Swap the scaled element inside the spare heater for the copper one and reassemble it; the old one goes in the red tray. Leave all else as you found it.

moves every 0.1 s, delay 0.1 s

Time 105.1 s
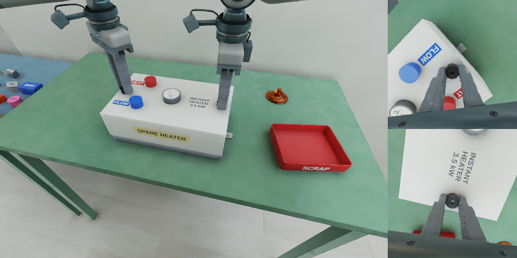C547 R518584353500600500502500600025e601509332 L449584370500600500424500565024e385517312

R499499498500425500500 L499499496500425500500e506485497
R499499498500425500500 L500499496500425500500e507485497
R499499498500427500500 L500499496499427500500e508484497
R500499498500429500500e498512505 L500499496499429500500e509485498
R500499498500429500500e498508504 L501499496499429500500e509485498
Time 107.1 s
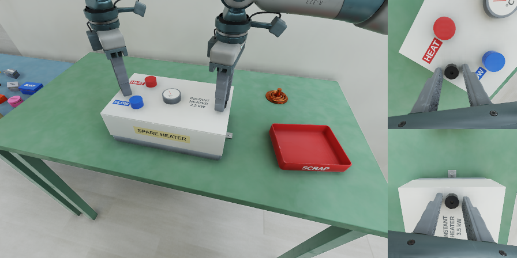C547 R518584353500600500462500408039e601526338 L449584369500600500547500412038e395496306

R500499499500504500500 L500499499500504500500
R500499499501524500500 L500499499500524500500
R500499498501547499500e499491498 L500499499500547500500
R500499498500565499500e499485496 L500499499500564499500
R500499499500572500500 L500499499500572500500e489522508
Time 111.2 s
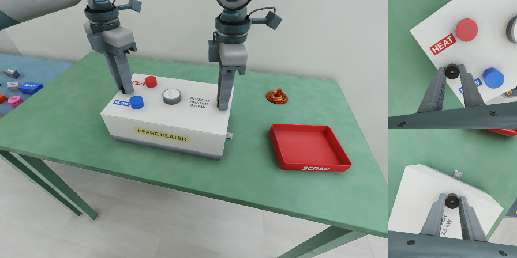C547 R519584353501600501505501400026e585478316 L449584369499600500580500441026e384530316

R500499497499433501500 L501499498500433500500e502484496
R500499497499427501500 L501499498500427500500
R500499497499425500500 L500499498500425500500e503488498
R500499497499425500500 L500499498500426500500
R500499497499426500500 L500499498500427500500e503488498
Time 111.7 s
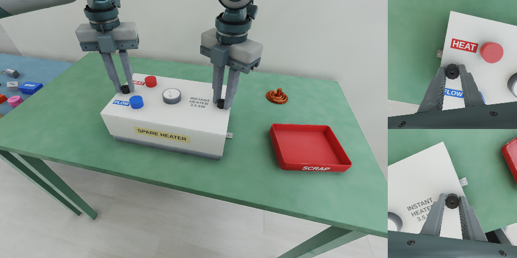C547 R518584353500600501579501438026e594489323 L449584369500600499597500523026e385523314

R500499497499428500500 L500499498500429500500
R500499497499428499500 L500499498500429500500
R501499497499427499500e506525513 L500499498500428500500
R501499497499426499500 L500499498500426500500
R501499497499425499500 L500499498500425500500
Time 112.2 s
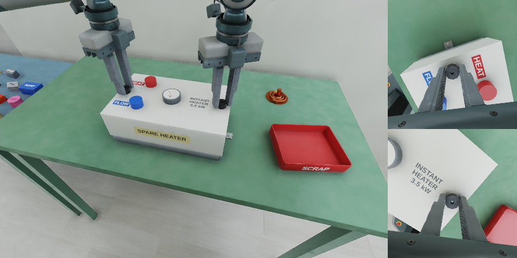C547 R518584353499600501593500536026e599500328 L449584369500600500531500595026e385518312

R501499497499425499500e502523511 L500499498500425501500
R501499497500424499500 L500499498500425501500
R501499497500424499500 L500499497500425501500e506486497
R501499497500424499500 L500499497500425500500
R501499497500424499500e500519509 L500499497500425500500e508483497
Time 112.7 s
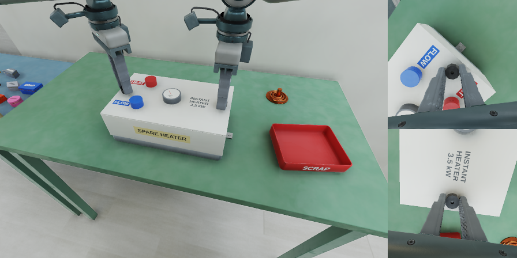C547 R518584353499600500513500599026e601509332 L449584369500600500431500573026e386514311

R501499498500424499500 L500499497500425500500
R501499498500425499500 L500499497500426500500e510483497
R501499498500428500500e499517507 L500499497499429500500
R501499498500431500500e499512505 L500499497499431500500
R501499498500431500500e499509504 L501499497499431500500
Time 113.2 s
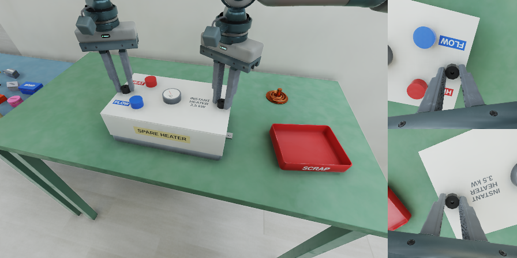C547 R518584353500600500420500560026e602516335 L449584370500600501403500476026e389506309

R501499498500428500500 L501499497499429500500
R500498498500426500500e499514506 L501498497499427500500e514482497
R500498498500425500500 L501497497499426500500
R500497498500424500500e498515506 L501497497500425500500e517479495
R500496498500424500500 L501496497500425500500
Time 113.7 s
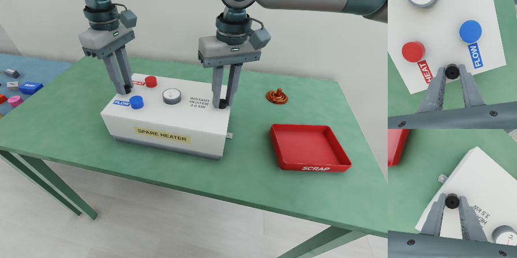C547 R518584353500600500407500464026e602521337 L449584370500600500470500405026e393498307

R500496498500435500500 L501496497500436500500e518482496
R500496498500458500500 L501496498500458500500e513489498
R500496498500479500500 Le508495501
L501496498
hold
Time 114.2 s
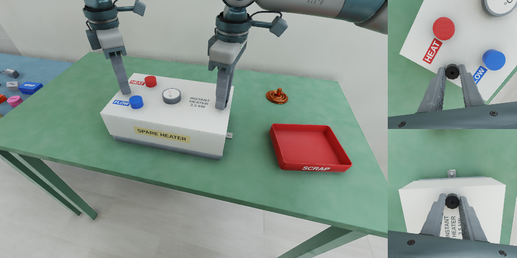C547 R518584353500600500460500408026e602526338 L449584369500600500546501411026e398491304

hold
R500496498500500500512 L501496498500500500512
hold
hold
hold
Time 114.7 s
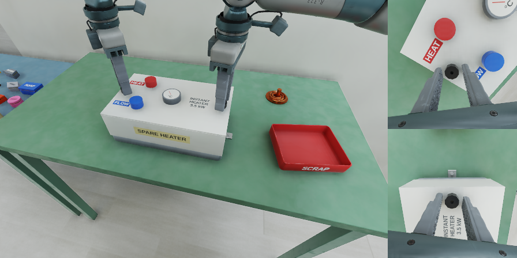C547 R518584353500600500462500408038e602526338 L449583369500600501547501412038e398491304

R500501500500503500500 L499501500499503500500
R500502500500522500500 L499502500499522500500
R500502500500545500500e499492498 L499502499500545500500e489518507
R500502500500563500500 L499502499500563499500
R499500499500571500500 L499502499500571499500e485524508
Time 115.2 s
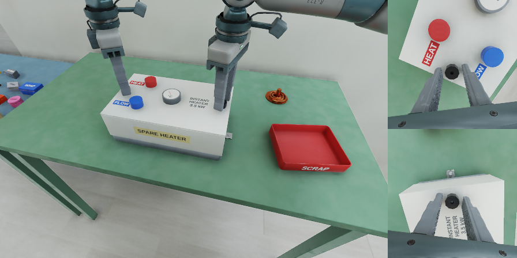C547 R518584353500600500444500417038e601525338 L449584370500600500528500404038e397493306

R500500499500574500500 L499500499500574500500
R500499499500575500500e498484495 L500500499500575500500
R500499499500575500500 L500499499500575500500
R500499499500575500500 L500499499500574500500e491522508
R500499499500575500500 L499499499500574500500
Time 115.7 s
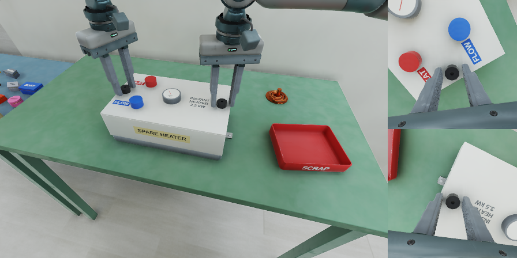C547 R518584353500600500400500506038e601518336 L449584370500600500431500427038e391502308

R500499499500575500500e497483494 L499499499500575500500e494518507
R500499499500575500500 L500499499500575500500
R500499499500575500500 L500499499500575500500e495518506
R500499499500575500500 L500499499500575500500
R500499499501575500500e495481493 L500499499500575500500e496517506
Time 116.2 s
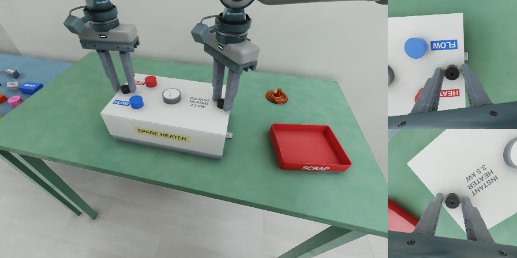C547 R518584353500600500458500591038e601511333 L449584370500600500403500525038e387510311

R500498499501575500500 L500500499500575500500
R500498498501575500500e494478491 L500499499500575500500e498516505
R500499498500575500500 L500499498500575500500
R500499499500575500500e492479491 L500499499500575500500e499515505
R500499499500575500500 L500499499500575500500
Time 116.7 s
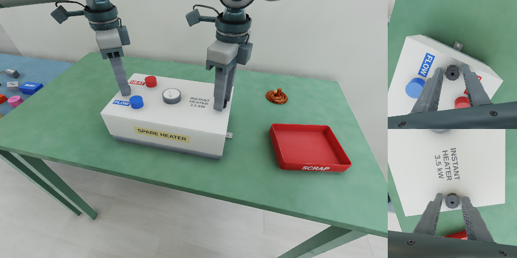C547 R518584353500600500559500580038e599503330 L449584370500600500475500597038e385517312

R500499499501575500500 L500500499500575500500e499514505
R500499499501575500500 L500499499500575500500
R500499499501574500500e487476489 L500499499500575500500e499513504
R500499499500575500500 L500499499500575500500
R500499499500575500500 L500500499500575500500e499512503
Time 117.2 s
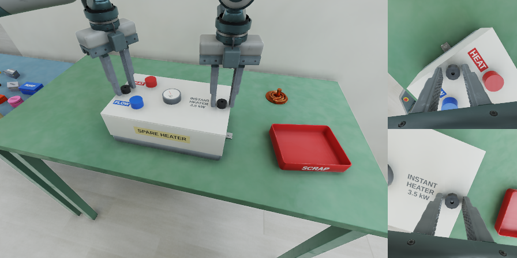C547 R518585353500600500599500486038e596494325 L449584370500600500573501568038e385523314

R500498499500575500500 L500499499500575499500
R500498499500575500500e479473485 L500499499500575499500e500511503
R500499499500574500500 L500499499500574500500
R500499499500560500500 L500499499501560500500
R501499500500537500500 L500499499500537500500
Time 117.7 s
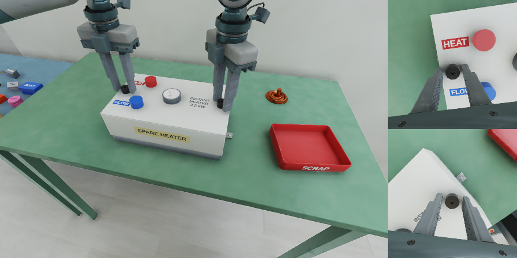C547 R518584353500600500536500407038e589482319 L449584370500600500595500468038e384527315

hold
hold
R500499499 L501499499
hold
R500499498501500499462 L500499498501500500462
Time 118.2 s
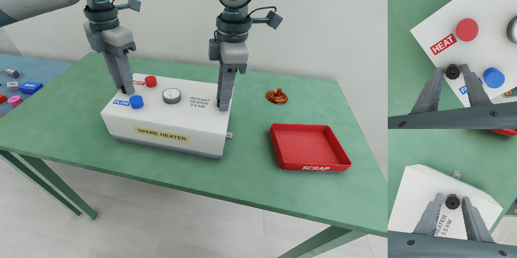C547 R519584354499600500504500400038e586479317 L449584370500600500580500440038e384529316

hold
L500499499
R500499499500500500500
R500499499500494500500 L500499499500494500500
R500499498500474500500e512518513 L500499499500474500500e502493499
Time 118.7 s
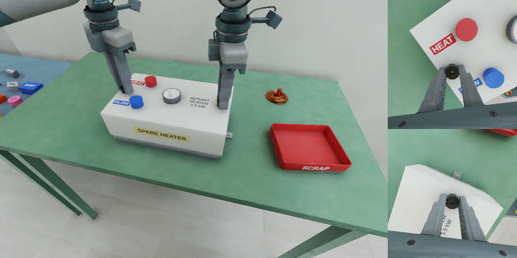C547 R518584353500600500504500400025e585478316 L449584370500600500580500440024e384529316

R500499499500451500500e522532521 L500499499500451500500e502485497
R500499499500435500500 L500499499500435500500
R500499499499427500500 L500499499500428500500e503485497
R500499498499425500500 L499499499500426500500
R500499498499425500500 L499499499500425500500
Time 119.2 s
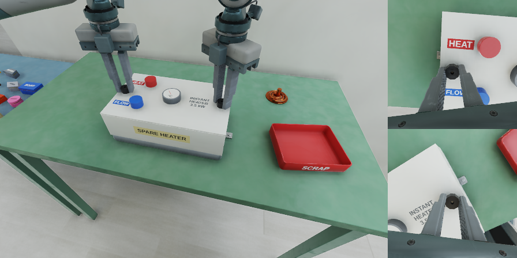C547 R518584354500600501571500430025e592488322 L449584369500600500600500509024e384524314

R500499498499425500500e511528515 L499499499500424500500e503488498
R500499498499425500500 L499499499500424500500
R500499498499425500500 L499499499500425500500e504485497
R501499498499425500500 L498499499500425500500
R501499498499425500500e505523511 L498499499500425500500
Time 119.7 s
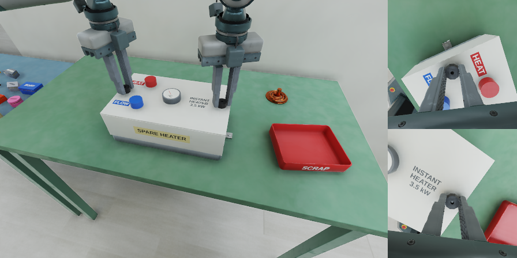C547 R518584353500600501596500529025e598499328 L449584369500600500539500592024e385519313

R501499498499425499500 L498499498500425500500e505487498
R501499498500426499500 L498499498500425501500
R501499498500426499500 L498499498499425500500e507484497
R501499498500425499500 L498499498499425500500
R501499499500425499500e501521509 L498499498499425500500
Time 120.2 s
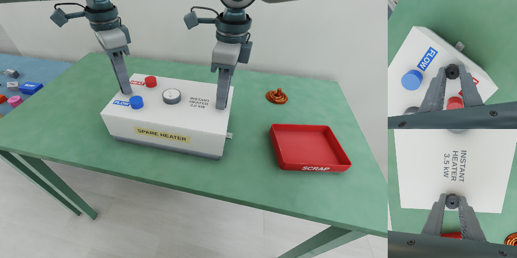C547 R518584353499600500521500598025e600508332 L449584370501600500438500579024e386512311

R501499499500425499500 L498499497499425500500
R501499499500425499500e500518508 L499498497499425500500e510483497
R501499499500426499500 L499498497499426500500
R501499499500429499500e499514506 L499498497499428500500e511481496
R501499499500431499500e498508504 L499498497499431500500
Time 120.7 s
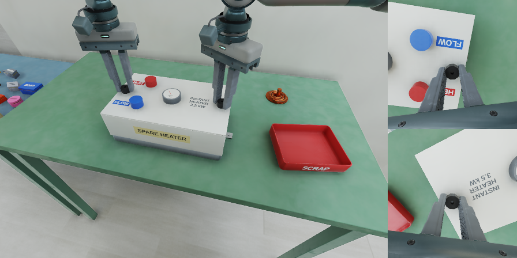C547 R518584353499600500425500566025e601516335 L449584370500600501401500484024e389505309

R501499499500431499500 L500498497499431500500
R501499499500429499500e498511505 L500498497499429500500e514482496
R501498499500427499500 L500498497500426500500
R501497500500426500500 L500497497500425500500e517478494
R500497500500425500500 L500497498500425500500
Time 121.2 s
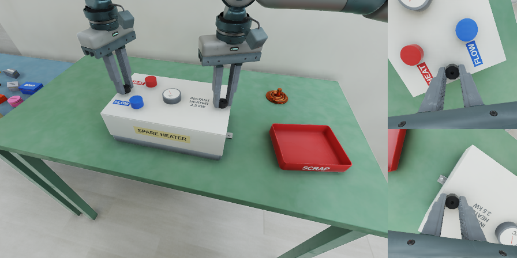C547 R518584353500600500404500471025e602520336 L449584370500600500462500408024e394497306

R500496499501425500500e497513505 L500496498500425499500e521477494
R500496499501437500500e497510504 L500496498500438499500
R500496499501460500500 L500496498500461500500
L500496499500482500500
hold
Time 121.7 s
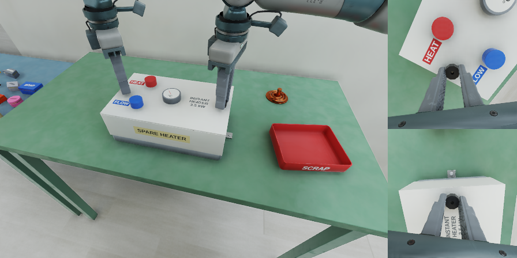C547 R518584353500600500459500409025e601525338 L449584369500600500544500410024e401488303

hold
hold
R500496499500500500514 L500496499500500500514
hold
L500497498
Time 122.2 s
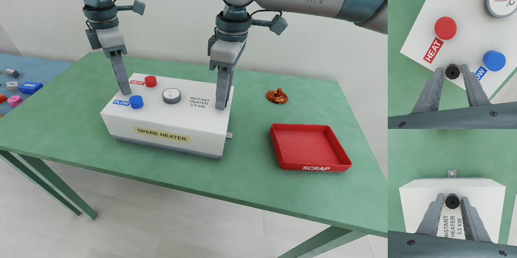C547 R519583353500600500462500408039e601526338 L449583370500600500547500412038e402488303

L500500498500500500500
R499501499500504500500 L500501499500504500500
R499501499501524500500 L500501498500524500500e485519508
R500501498501547500500 L500502498500547500500
R500501498500564500500e499489497 L499502498500564500500
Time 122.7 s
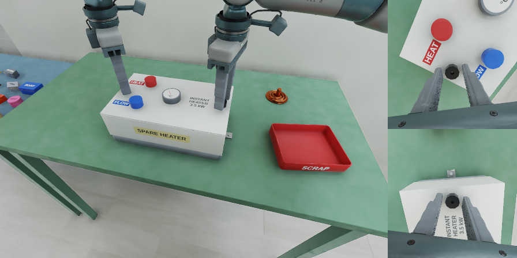C547 R518583353500600500450500414039e601525338 L449583369500600500534500406038e400489304

R499500498500572500500 L499501499500571500500
R500500498500574500500e498485496 L500499499500574500500
R500499498500575500500 L500499499500575500500
R500499499500575500500e498484495 L500499499500575500500e489523508
R500499499500575500500 L500499499500575500500
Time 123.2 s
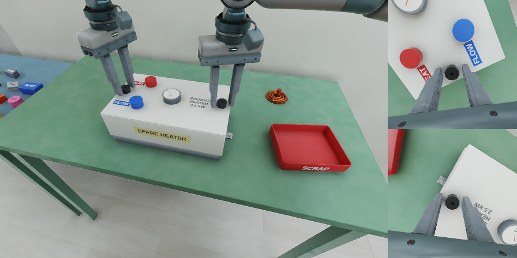C547 R518584353500600500400500498039e601520337 L449584369500600500438500422038e392500308

R500499499500575500500e498483494 L500499499500575500500e493520507
R500499499500575500500 L500499499500575500500
R500499499500575500500 L500499499500574500500e495519507
R500499499501575500500 L500499499500574500500
R500499499501575500500e497482493 L500499499500575500500e496518507
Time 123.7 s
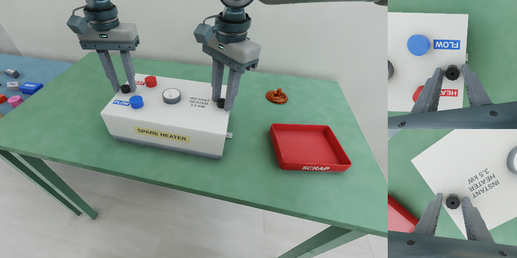C547 R518584353500600499450501587039e601513334 L449584369500600500401500516038e388508310

R500499499501575500500 L500499499500575500500
R500498499500575500500e495480492 L500499499500575500500e497516506
R500498499500575500500 L499500499500575500500
R500499499500575500500e494479491 L500499499500575500500e498515505
R500499499501575500500 L500499499500575500500
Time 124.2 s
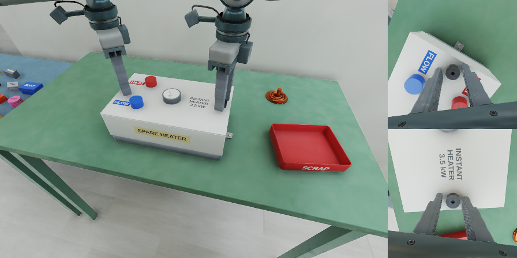C547 R518584353500600499552500585039e599505331 L449584370500600500467500594038e386515312

R500499499501574500500 L500499499500574500500e499512504
R500499499501572500500 L500500499500573500500e500508503
R500499499500571500500 L500499499501571500500
R500499499500571500500e488477489 L500499498501571500500e500509503
R500498499500573500500 L500499498500572500500
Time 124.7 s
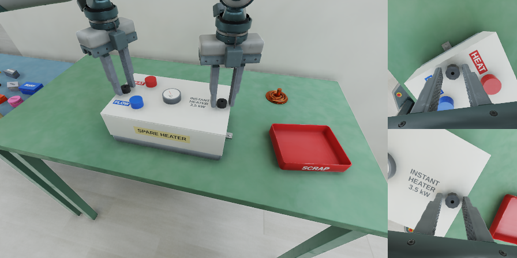C547 R518584353500600500600500498039e597496326 L449584370500600500565500576038e385519313

R500498499501574500500 L500499499500574500500e500512504
R500498499501574500500 L500499499500575500500
R500499499500574500500 L500499499500575500500e500512504
R500499499500575500500 L500499499500575500500
R500499499500562500500 L500499499500562500500
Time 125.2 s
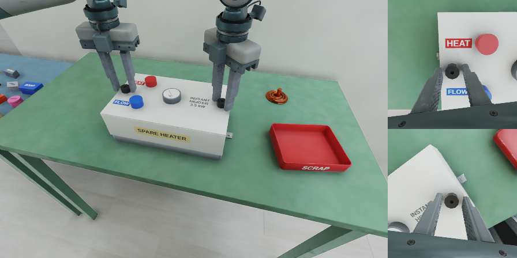C547 R518584353500600500548500412039e591485320 L449584369500600500598500481038e384524315

R500499499500540499500 L500500499500539500500
hold
hold
R501499499500501500500
hold
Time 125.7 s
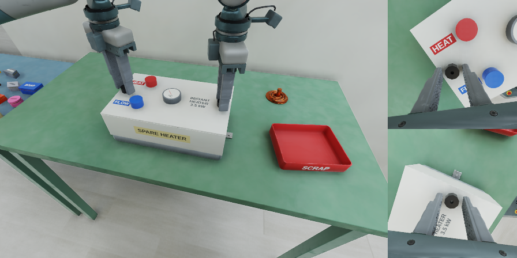C547 R518584353500600500504500400039e586479317 L449584370500600500580500440038e384527315

hold
hold
R500499499500500500462 L500499499500500500462
hold
hold
hold
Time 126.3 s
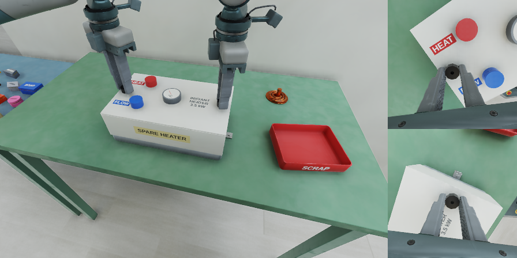C547 R518584353500600500504500400026e586479317 L449584369500600500580500440026e384527315

R500500498500487500500 L500499499500487500500e501495499
R500500498500464500500e516523516 L500498499500465500500
R500500498500443500500 L500498499500444500500
R500500498500431500500 L500498499500431500500
R500499498499426500500 L500498499501426500500e502491498
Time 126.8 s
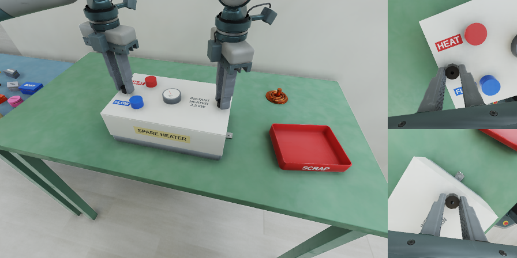C547 R518584353500600500534500406026e590484320 L449584369500600500594500467026e384525315

R500499498499425500500 L500498499501425500500
R500499497499424500500 L500498499500425500500e503489498
R500499497499424500500 L499498499500425500500
R500499497499424500500 L499498499500425500500e504485497
R500499497499424500500 L499498499500425500500
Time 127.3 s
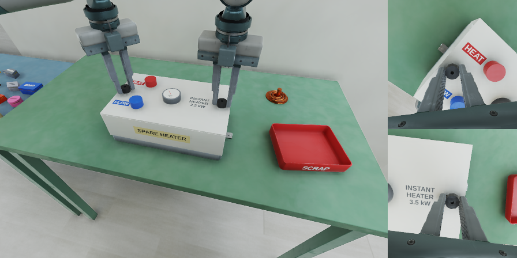C547 R518584353500600501599500483026e597495326 L449584369500600500575500566026e385521313

R500499497499424500500e506525512 L499498499500425501500
R500499497499424500500 L499498498500425501500
R501499497499425499500 L499498498500425501500e505486497
R501499497499425499500 L499498498500425501500
R501499497500424499500e502521510 L499498498500425501500e507483497
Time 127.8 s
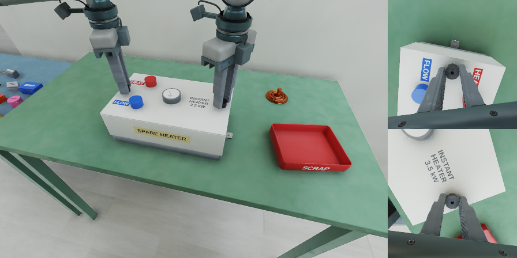C547 R518584353499600500562500579026e600505330 L449584369500600500478500598026e386515312

R501499498500424500500 L499498497500425501500
R500499498500424500500e501519508 L499498497500425500500e508483496
R500499498499425500500 L499499497499425500500
R500499498499425499500 L499499497499425500500e510482496
R501499498500427499500 L499499497499427500500
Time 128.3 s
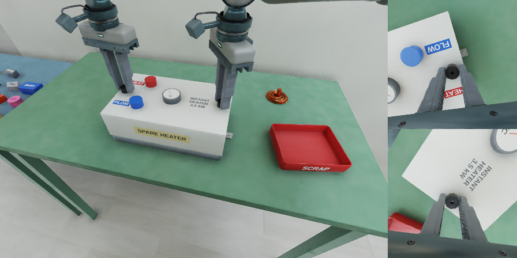C547 R518584353499600500460500592026e601513334 L449584370500600500404500528026e388507309

R501499498500430500500e499511505 L500498497500430500500e512482496
R500499498500431500500 L500498497500431500500
R500499498500430500500e498509504 L500498497499430500500e514482496
R500499499500428500500 L500498497499428500500
R500498499500426500500 L501498497499426500500e517479496
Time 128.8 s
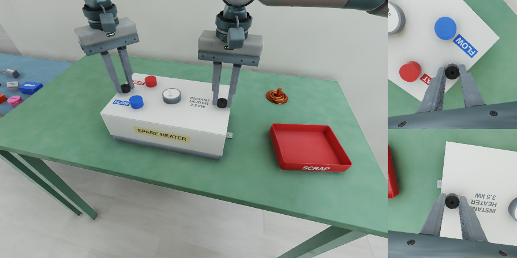C547 R518583353500600500401500515026e602518336 L449584370500600501426501433026e392500307

R500498499500425500500 L501497498500426500500
R500497499500425500500e498514506 L501497498500425500500e521478495
R500498499500428500500 L501497498500428500500
R500498499500447500500 L500497498500446500500
R500498499501470500500
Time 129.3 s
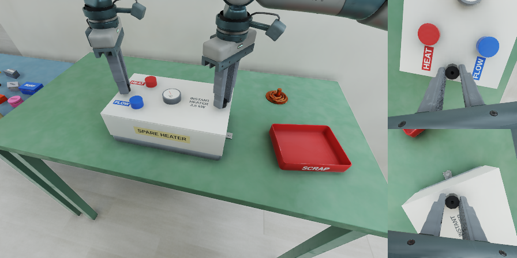C547 R518583353500600500439500421026e602524338 L449583370500600500522500402026e399490304

R500498499501488500500
hold
hold
L500499499500500500500
R500495498 L500495499
R500486498 L500487498
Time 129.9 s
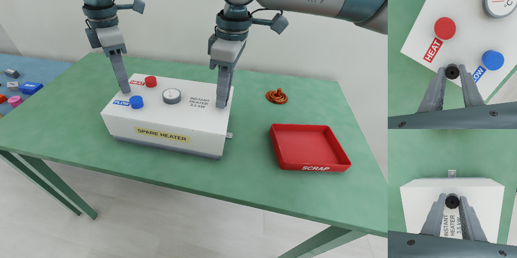C547 R519583353500600500462500408026e601526338 L449583369500600500547500412026e401488304

R504480494 L495481495
R513480486 L484480489
R525491475e524496487 L469487480500501500500e466503483
R538508464e538505481 L453499471500502500500e451508476
R545526457e547516477 L442512464500504500500e443513470
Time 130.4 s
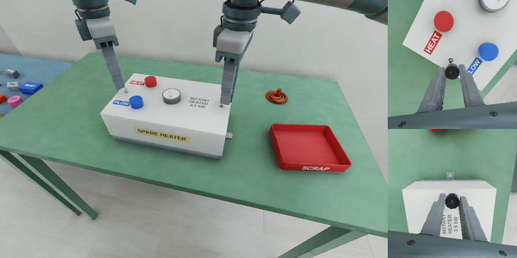C547 R522577350500600501462501408026e605523336 L444577367500600500546500411026e396486300

R547542455499500499500e549526476 L436523461499504500500e436524468
R542554459e544534478 L437532461499505500500e434534469
R534565467e535539483 L441541463499505500500e434548473
R523566476e525540489 L448550468500505500500e439558478
R513559486e514535495 L458559474500505501500e451558486
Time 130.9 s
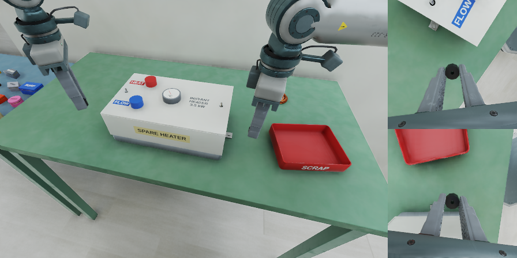C547 R539594334500600501461501408026e623533327 L420587353501600500541500409026e370496287

R506545493 L470561482500505500500e464556494
R502531497 L483554489500504500500e478546501
R501519498 L492542494500503500500
R500509499 L498529497
L500517498500502500500
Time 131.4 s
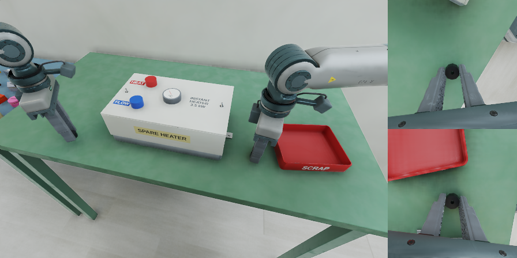C547 R543613330501600500461500408026e627544326 L408610345501600500535500406026e355517283

R500502499
hold
hold
R500502499500500500519 L500501499500500500519
hold
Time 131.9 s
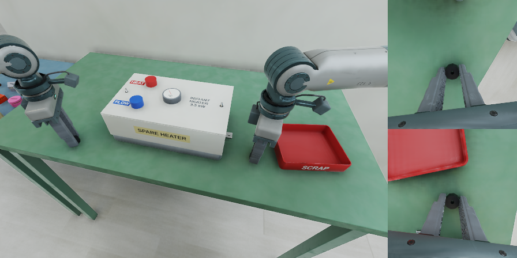C547 R543614331501600500461500408026e627544326 L408614345500600500534500406026e354520284

hold
hold
L501497499
L501491500
L501482500500501500500
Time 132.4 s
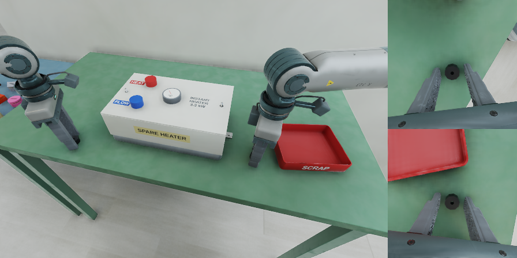C547 R543614330501600500461500408045e627544326 L408614345500600500534500406045e354520284

L503465500500510500500
L506450500500522501510
L516440501500535500500e510476500
L527436503500545500500e517474507
L540440506500553500500e524475517
